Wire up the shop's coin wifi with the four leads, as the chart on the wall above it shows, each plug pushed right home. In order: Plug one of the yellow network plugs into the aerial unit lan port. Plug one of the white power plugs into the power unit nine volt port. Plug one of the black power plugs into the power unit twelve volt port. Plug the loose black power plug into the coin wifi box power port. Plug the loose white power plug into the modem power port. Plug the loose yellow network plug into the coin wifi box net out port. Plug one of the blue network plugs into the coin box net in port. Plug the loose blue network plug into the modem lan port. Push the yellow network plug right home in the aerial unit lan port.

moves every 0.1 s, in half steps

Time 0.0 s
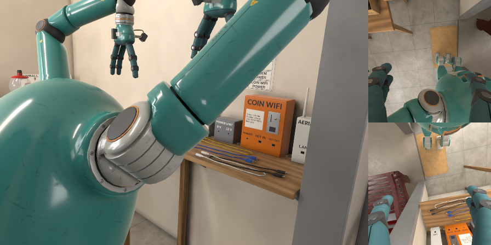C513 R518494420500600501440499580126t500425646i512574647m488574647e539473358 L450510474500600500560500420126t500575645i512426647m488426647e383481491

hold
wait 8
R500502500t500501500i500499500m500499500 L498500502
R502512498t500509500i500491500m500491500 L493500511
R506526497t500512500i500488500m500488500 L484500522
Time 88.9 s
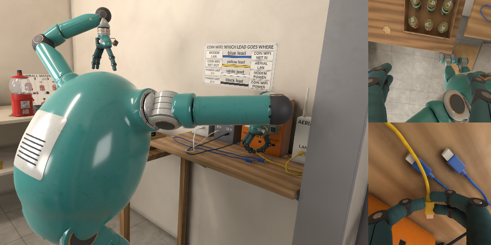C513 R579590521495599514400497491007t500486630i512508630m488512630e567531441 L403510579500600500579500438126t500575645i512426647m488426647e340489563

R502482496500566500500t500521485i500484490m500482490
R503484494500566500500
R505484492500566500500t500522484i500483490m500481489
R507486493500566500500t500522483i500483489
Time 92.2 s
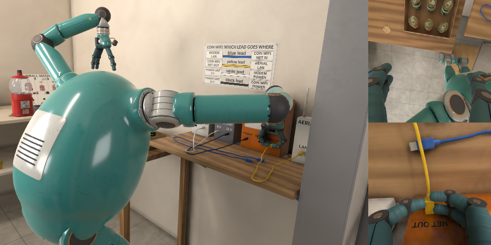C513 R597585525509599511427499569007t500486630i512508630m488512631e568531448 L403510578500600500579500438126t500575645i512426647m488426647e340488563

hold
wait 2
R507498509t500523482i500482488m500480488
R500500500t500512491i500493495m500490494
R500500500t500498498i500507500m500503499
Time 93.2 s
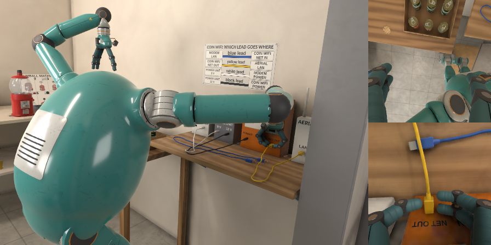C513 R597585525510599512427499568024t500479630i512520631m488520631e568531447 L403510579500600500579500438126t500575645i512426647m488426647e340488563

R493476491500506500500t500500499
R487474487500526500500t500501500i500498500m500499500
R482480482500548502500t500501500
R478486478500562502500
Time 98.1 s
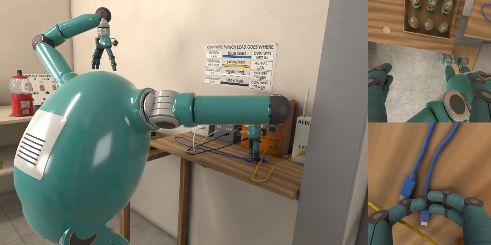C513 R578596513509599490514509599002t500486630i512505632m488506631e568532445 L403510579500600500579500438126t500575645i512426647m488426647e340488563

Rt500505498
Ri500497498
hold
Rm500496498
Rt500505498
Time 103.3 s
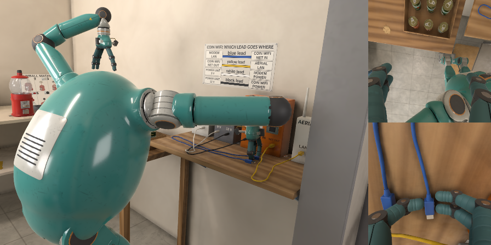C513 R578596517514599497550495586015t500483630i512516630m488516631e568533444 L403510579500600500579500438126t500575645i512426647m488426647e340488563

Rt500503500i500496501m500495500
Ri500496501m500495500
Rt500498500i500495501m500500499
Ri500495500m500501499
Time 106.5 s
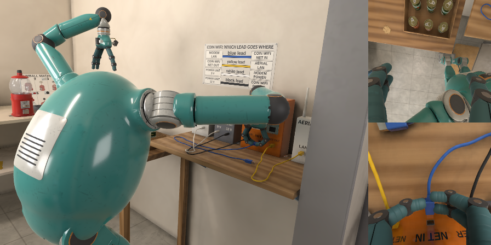C513 R582586532507599514427496569007t500487630i512508629m488512631e568532449 L403510579500600500579500438126t500575645i512426647m488426647e340489563

R507496507496500498500
R507496507496500498500
R507496507
R507498509
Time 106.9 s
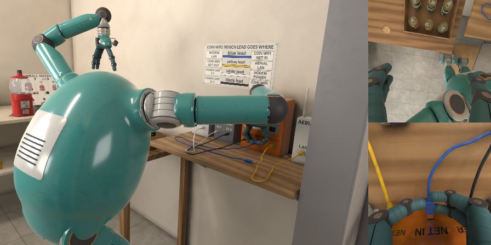C513 R583585533509599511427498569007t500487630i512508629m488512631e568533452 L403510579500600500579500438126t500575645i512426647m488426647e340489563

R507500509
R507500507
R507500507t500525480i500481487m500476485
R509500507
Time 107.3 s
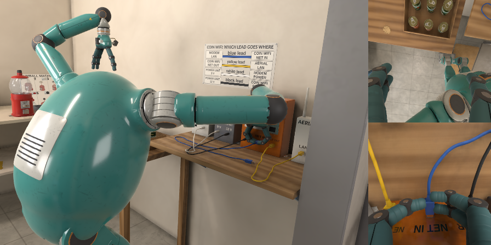C513 R585585534509599511427498569007t500487630i512508629m488512631e568533454 L403510579500600500579500438126t500575645i512426647m488426647e340489563

R509498509e499492506
R509498509e499492506
R511498511
R513498511
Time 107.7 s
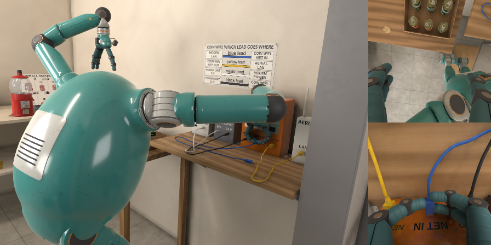C513 R585585535508599511427499568007t500487630i512508629m488512631e568532455 L403510579500600500579500438126t500575645i512426647m488426647e340489563

R515498514
R515496514
R515496514502500498500
R516496516
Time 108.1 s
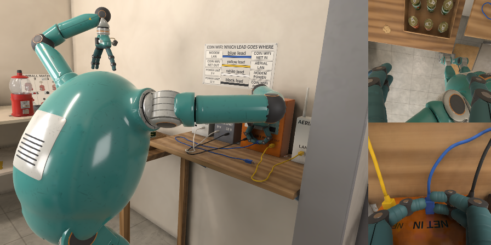C513 R586585536508599511427499568007t500487630i512508630m488512631e568533456 L403510578500600500579500438126t500575645i512426647m488426647e340489563

R516494516
R516494516
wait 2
R507498507t500522482i500483489m500479486
R500500500t500512492i500494495m500489493
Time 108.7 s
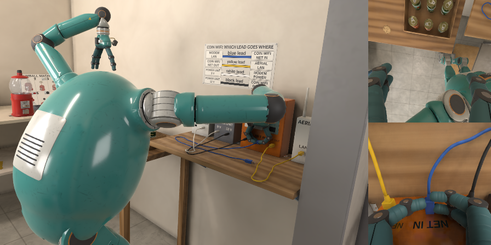C513 R586585536509599511427499568007t500487630i512508629m488512631e568533456 L403510579500600500579500438126t500575645i512426647m488426647e340489563

R500500498t500498499i500507500m500503498
Rt500492501i500511501m500508499
Rt500491501i500512501m500508499
R498496500t500492500m500507500
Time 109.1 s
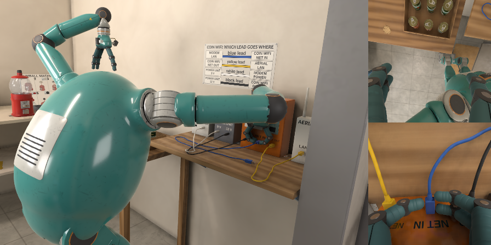C513 R586585536509599512427498568019t500481630i512517630m488518630e568533455 L403510579500600500579500438126t500575645i512426647m488426647e340489563

R496488498t500497499i500504500m500503500
R493478493500504500500t500500499i500500501m500500501
R486470484500516500500i500499500m500499500
R476468475500532500500
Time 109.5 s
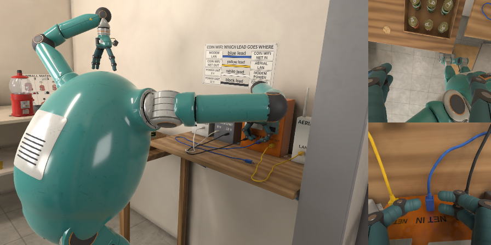C513 R584581534510599511431498572025t500478629i512520631m488521631e568531453 L403510579500600500579500438126t500575645i512426647m488426647e340489563

R473480469500548500500
R472494463500560502500
R476500459500564502500
R478502457500564502500
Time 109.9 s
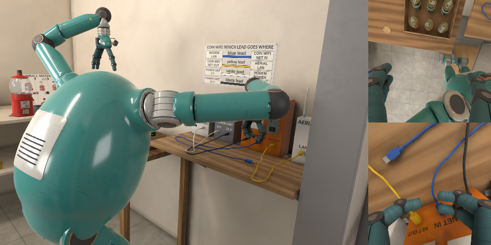C513 R578578526513599507466498594024t500479629i512520630m488520630e568528447 L403510579500600500579500438126t500575645i512426647m488426647e340489563

R478504457500566500500
R481504456500566500500
R483506456500566500500
R482508458502564502500e493486475
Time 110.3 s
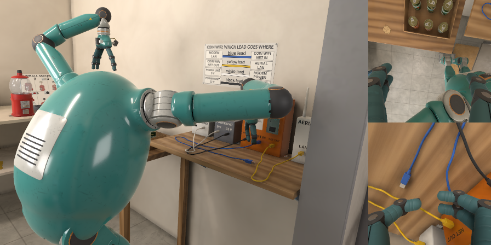C513 R574579516515599501515497599024t500479629i512520630m488520630e566526441 L403510579500600500579500438126t500575645i512426647m488426647e340489563

R482506460502560500500e491480475
R486504464500554500500
R487506470500542500500
R490506477500532500500
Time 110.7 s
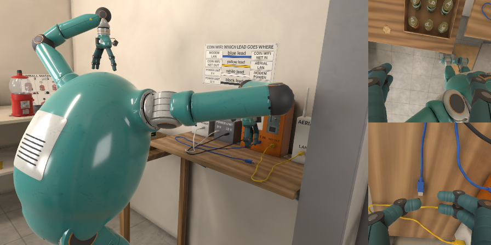C513 R571581508514599496552496585024t500479629i512520630m488520630e565523436 L403510579500600500579500438126t500575645i512426647m488426647e341489563

R492504481500520500500
R492502485500508500500
R495502491
hold
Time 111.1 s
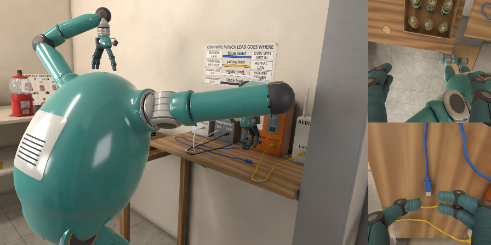C513 R569581505514599495560496580024t500479629i512520630m488520630e564522433 L403510579500600500579500438126t500575645i512426647m488426647e341489563

hold
R500512500500502502500
R498526500
R496542502
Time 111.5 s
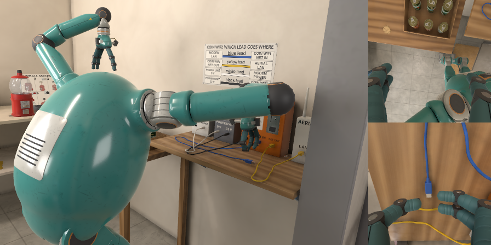C513 R569584505513599494561496579024t500479629i512520630m488520630e564523433 L403510579500600500579500438126t500575645i512426647m488426647e341489563

R496552504
R496550502
R498540502
R500526500
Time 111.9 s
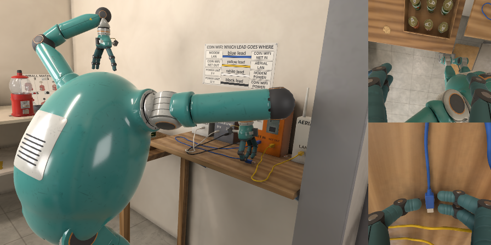C513 R568594505513599494561496579024t500479629i512520630m488520630e565526435 L403510579500600500579500438126t500575645i512426647m488426647e341489563

R500516500
hold
R500502500
hold
Ri500500501
Rt500504500i500497501m500496500
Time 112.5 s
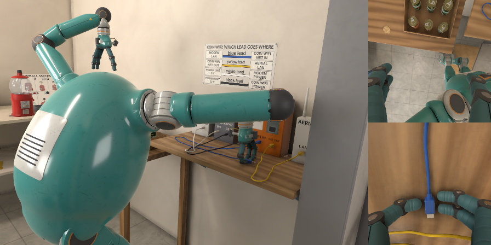C513 R568596505513599495561496579024t500479629i512520630m488520630e565527435 L403510579500600500579500438126t500575645i512426647m488426647e341489563

R498502500i500496500m500495500
R498504502t500504500i500495500
R498504502t500503500i500495500m500495500
Rt500503500i500496501m500495500
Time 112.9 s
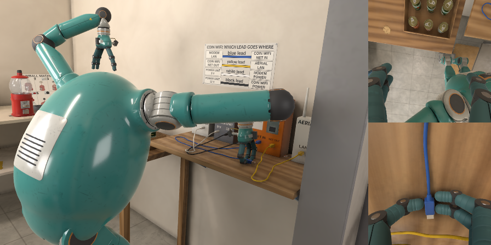C513 R568597506513599495561496579015t500483629i512515630m488515630e565527435 L403510579500600500579500438126t500575645i512426647m488426647e341489563

Ri500496501m500495500
Rt500503500i500496501m500495500
Rt500498500i500496501m500501500
Ri500496501
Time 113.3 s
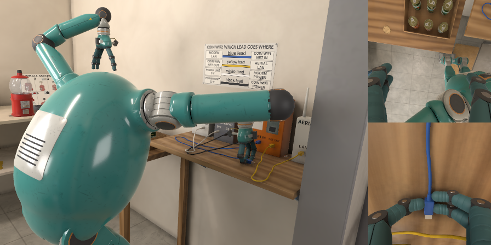C513 R568597506513599495561496579010t500484629i512511630m488512631e565527435 L403510579500600500579500438126t500575645i512426647m488426647e341489563

Rt500504498i500498499m500496498
Rt500515492i500492495m500487493
Rt500523484i500486490m500480488
R500500500t500524482i500482488m500479486
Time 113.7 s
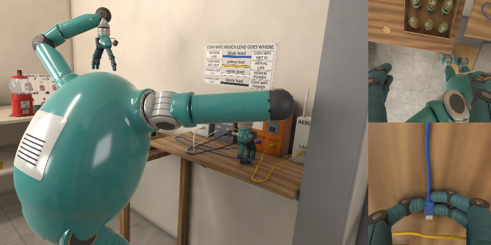C513 R568597505513599495561496579008t500486629i512509629m488512630e565527435 L403510579500600500579500438126t500575645i512426647m488426647e341489563

R500490500
R500478502i500483489
R497458506502494500500t500524481i500483489m500477486
R491442513502488500500
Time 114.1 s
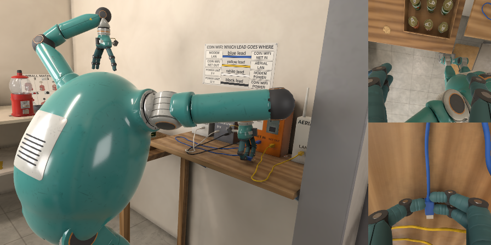C513 R568592506513599495559496580007t500486629i512508628m488512630e565526435 L403510579500600500579500438126t500575645i512426647m488426647e341489563

R472436539500474500500
R453442565500462500500
R440462586500456502500
R433482595500454502500e513520608
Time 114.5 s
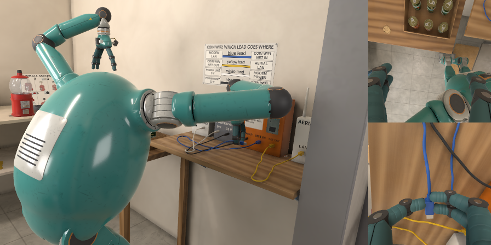C513 R558580519514599499537496593007t500486629i512508629m488512631e567527447 L403510579500600500579500438126t500575645i512426647m488426647e341489563

R429494599500454500500
R427498601500454500500
R429502599500454500500
R429500601502454500500
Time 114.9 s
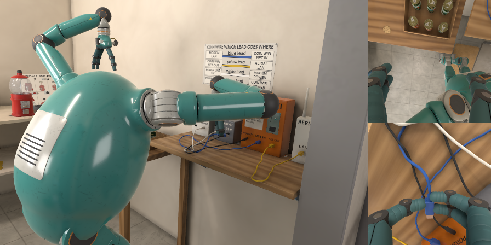C513 R543579541513599503502497600007t500486629i512508629m488512631e567532472 L403510579500600500579500438126t500575645i512426647m488426647e340489563

R429500601502454502500
R429500599502454502500e461506604
R427502599502454500500e456500596
R429500599502454500500
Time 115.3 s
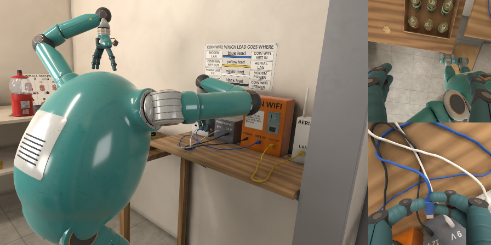C513 R527579563510599507468496595007t500486629i512508629m488512631e558534495 L403510579500600500579500438126t500575645i512426647m488426647e340489563

R429500601502454502500
R429502599502454502500
R439506596502458500500
R456512590502462500500
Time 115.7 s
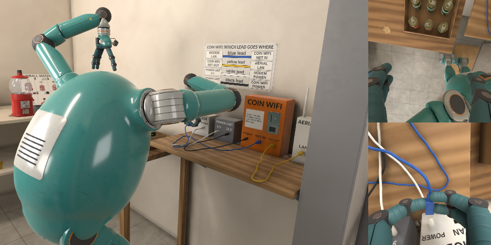C513 R512580585506599510438496578007t500486629i512508629m488512631e544535514 L403510579500600500579500438126t500575645i512426647m488426647e340488563

R484520573502474500500
R508528553502484500500
R519524532
R514516518
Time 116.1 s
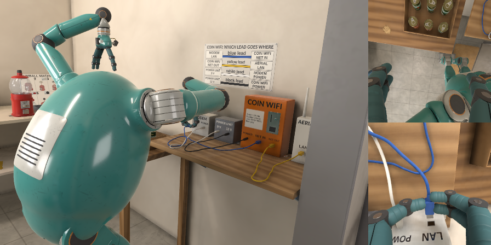C513 R511585597505599511428496569007t500486629i512508629m488512631e535537521 L403510579500600500579500438126t500575645i512426647m488426647e340488563

R507506507
hold
hold
hold
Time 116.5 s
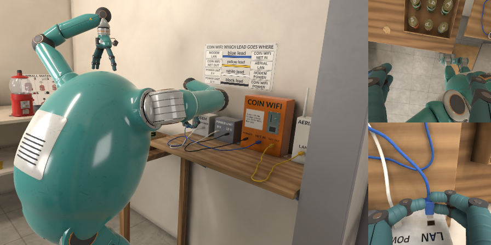C513 R512586598505599512428495569007t500486629i512508629m488512631e535537522 L403510579500600500579500438126t500575645i512426647m488426647e340489563

R502500502500500498500
R503498506500500496500
R505498509501498494500
R505498509501498494500
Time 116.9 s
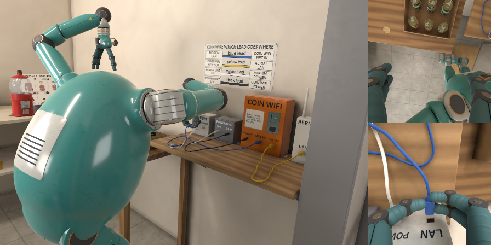C513 R513585599508599512427498569007t500486629i512508629m488512631e534536522 L403510579500600500579500438126t500575645i512426647m488426647e340489563

R505498507
R507500507500500498500
R507500509
R507500509
